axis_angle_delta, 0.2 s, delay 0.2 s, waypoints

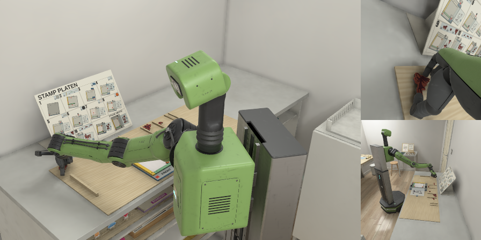R 469 -676 7, -1 0 -100, -9 -100 0, 24, tips 17 20 106, 17 73 107, 6 44 65, -10 42 58. Base. Camera 322 838 1067, -20 -85 -49, -98 22 2

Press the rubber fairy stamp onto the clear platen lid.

position: 0.0 0.0 5.0; rotation: -0.91 0.05 -0.42 0.1; gripper: 2.1; thumb: 0.0 0.2 0.0; index: 0.0 -0.2 0.0; middle: 0.0 0.0 0.2; ring: 0.0 0.0 0.1
base: 0.0 0.0 0.0
